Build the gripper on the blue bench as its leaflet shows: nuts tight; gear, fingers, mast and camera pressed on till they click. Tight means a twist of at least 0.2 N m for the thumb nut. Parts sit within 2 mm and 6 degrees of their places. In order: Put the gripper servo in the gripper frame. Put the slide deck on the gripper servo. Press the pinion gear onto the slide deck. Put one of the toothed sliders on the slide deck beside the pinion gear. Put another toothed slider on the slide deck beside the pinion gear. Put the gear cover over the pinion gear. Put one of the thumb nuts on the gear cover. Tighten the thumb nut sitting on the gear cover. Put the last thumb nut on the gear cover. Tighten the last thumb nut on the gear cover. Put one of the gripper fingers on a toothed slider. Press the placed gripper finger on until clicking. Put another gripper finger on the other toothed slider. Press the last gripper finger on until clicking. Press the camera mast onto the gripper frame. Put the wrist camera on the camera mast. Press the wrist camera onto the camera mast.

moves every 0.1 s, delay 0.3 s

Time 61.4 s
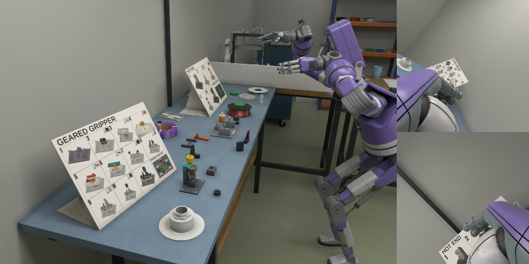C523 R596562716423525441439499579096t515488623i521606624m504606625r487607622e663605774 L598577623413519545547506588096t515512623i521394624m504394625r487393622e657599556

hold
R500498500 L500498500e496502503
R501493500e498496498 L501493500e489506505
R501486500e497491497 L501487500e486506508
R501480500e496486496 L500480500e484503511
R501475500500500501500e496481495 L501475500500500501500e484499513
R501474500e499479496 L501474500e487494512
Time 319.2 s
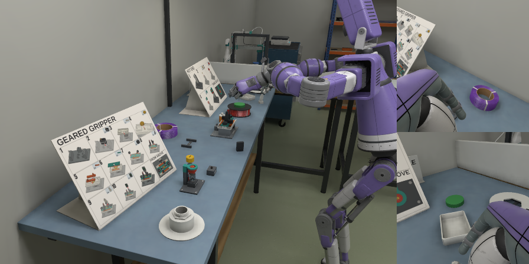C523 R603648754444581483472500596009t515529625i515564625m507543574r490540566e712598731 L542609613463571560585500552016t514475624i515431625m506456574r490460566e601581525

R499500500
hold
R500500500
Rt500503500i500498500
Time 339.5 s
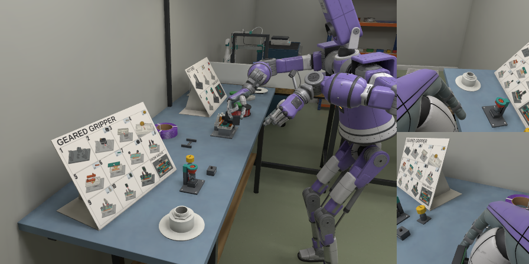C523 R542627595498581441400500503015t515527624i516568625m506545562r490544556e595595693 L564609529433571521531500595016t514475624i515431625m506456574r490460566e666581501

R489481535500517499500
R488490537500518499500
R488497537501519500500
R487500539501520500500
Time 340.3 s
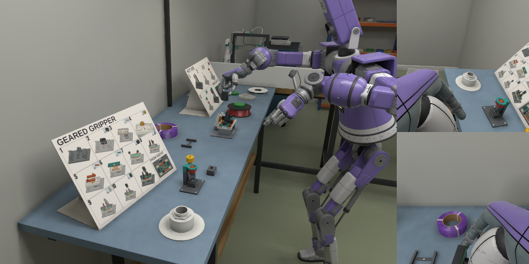C523 R532610624471581449413500549015t515527624i516568625m506545562r490544556e598584705 L564610529433571521531500595016t514475624i515431625m506456574r490460566e666581501

R488500536500519500500
R487500537500520500500
R487500538500520500500
R487500537501519500500
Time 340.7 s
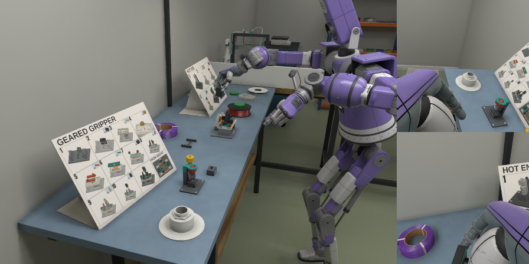C523 R525610643456581461433500574015t515527624i516568625m506545562r490544556e599584708 L564609529433571521530500595016t514475624i515431625m506456574r490460566e666581501

R487500537501519500500
R487500537500519500500
R487500536500519500500
R487500536500519500500e497490495
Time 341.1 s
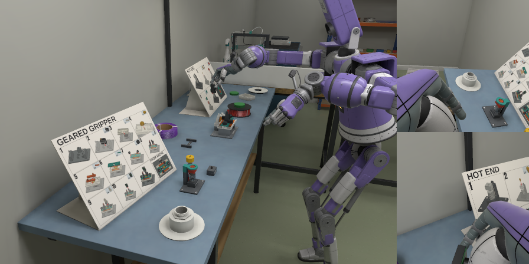C523 R519610660447581475457500590015t515527624i516568625m506545562r490544556e599583709 L564609529433571521530500595016t514475624i515431625m506456574r490460566e666581501

R488500533501518500500e497488494
R491499526501514500500e497493493
R494500516500509500500t502513497e498498495
R497500508
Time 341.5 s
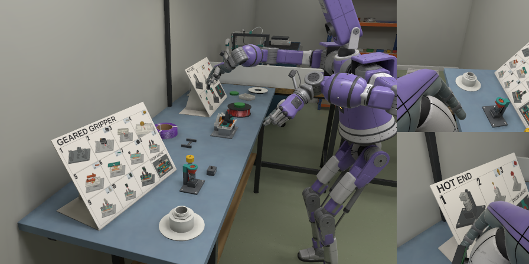C523 R513610676442581490484501599015t515527624i516568625m506545562r490544556e599581708 L564610529433571521530500595016t514475624i515431625m506456574r490460566e666581501

hold
hold
R500500500501501500500
hold
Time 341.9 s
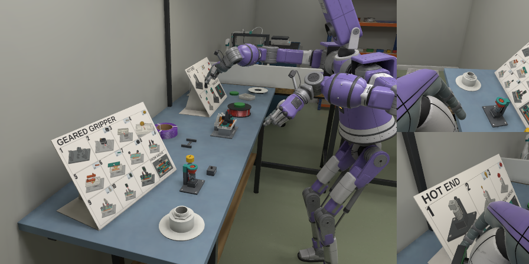C523 R511610683441581497495500600015t516527625i516568625m506545562r490544556e598579706 L564610529433571521531500595016t514475624i515431625m506456574r490460566e666581501

R500500500500500500500
hold
B500502499
B500505498
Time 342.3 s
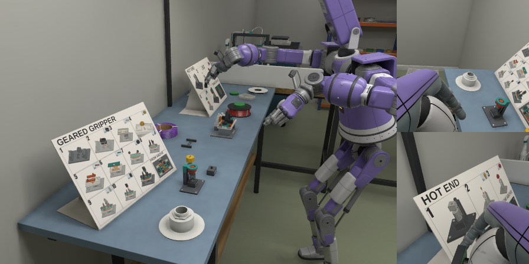C523 R511610683441581498496500600015t516527625i516568625m506545562r490544556e598579705 L564609529433571521530500595016t514475624i515431625m506456574r490460566e666581501

B500508496
B500511494
B500514493
B500517491
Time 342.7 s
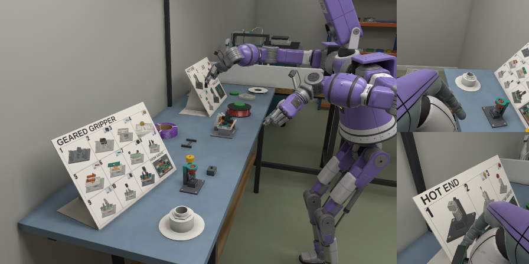C523 R511610682441581498496500600015t516527625i516568625m506545562r490544556e598579705 L563609528433571521531501595016t514475624i515431625m506456574r490460566e666581500

R500500499 B501521490
B501524489
B500526487
B500528486
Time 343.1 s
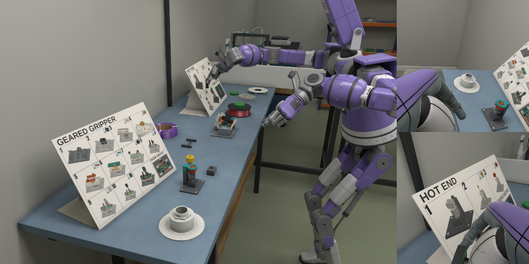C523 R513610680441581499499500600015t516527625i516568625m506545562r490544556e600579701 L561609525433571523533501594016t514475624i515431625m506456574r490460566e663581494

B501530485
B501533484
B501534483
B501536482
